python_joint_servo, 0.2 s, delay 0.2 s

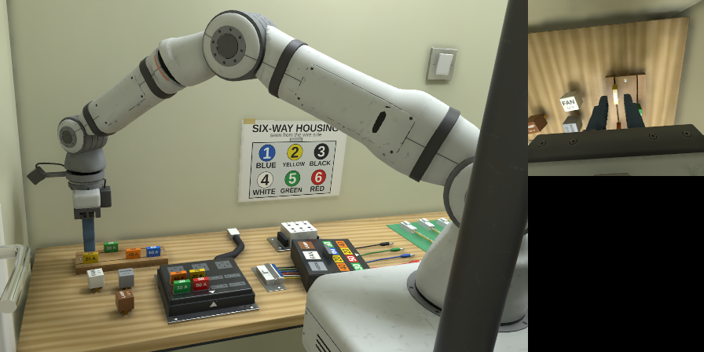R joints -46 63 63 0 55 -45, 545 497 62, -1 -1 -100, 100 1 -1, 24. Torso joints 548. Base. Camera -356 488 488, 89 -36 -30, -35 -93 7
arm.servo_j([-0.797, 1.092, 1.093, 0.001, 0.968, -0.780])
arm.gripper.move(0.024)
torso.move(0.548)
base.move(0.000, 0.000, 0.000)

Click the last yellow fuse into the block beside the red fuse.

arm.servo_j([-0.797, 1.097, 1.097, 0.002, 0.958, -0.780])
